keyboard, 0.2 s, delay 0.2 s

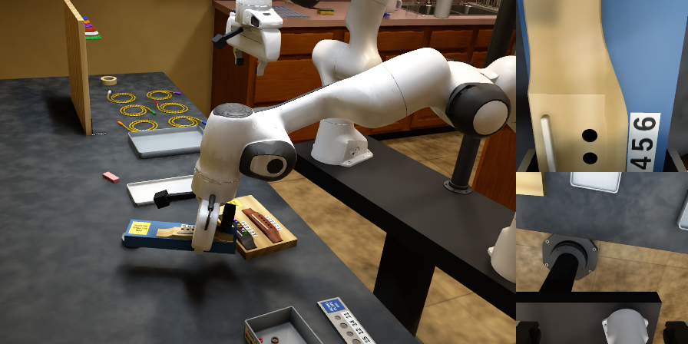R 7 367 1331, 0 100 0, -56 0 83, 80. L -66 607 893, -17 98 0, 0 0 100, 60. Camera 693, 4 45 89, 100 -8 0

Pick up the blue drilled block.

L> f28 s1 q2 x10
